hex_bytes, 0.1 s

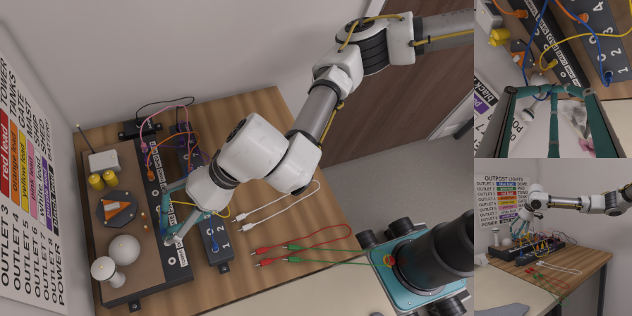R -108 676 226, -53 82 -20, 65 25 -71, 3, tips 0 -10 199, 2 1 197, -8 8 200. Base. Camera 802, 4 86 51, 100 -5 0

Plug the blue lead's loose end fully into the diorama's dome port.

82B818849800800800F90800800800800800800800800800800800800
